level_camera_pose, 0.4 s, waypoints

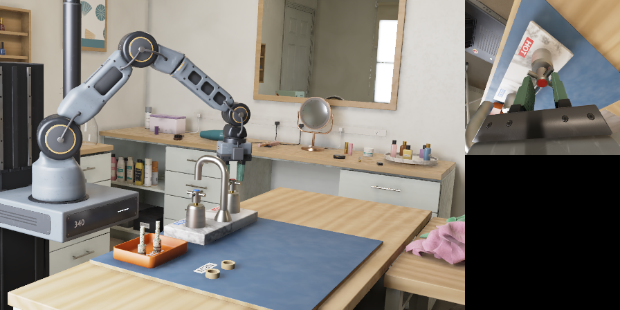R 17 319 1649, 1 100 0, 96 -1 27, 31. Base. Camera 470, 1 15 99, 100 -5 0
R504580662501600500596499527031 B500500500

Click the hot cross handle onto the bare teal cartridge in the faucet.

R502569664501600500596499527071
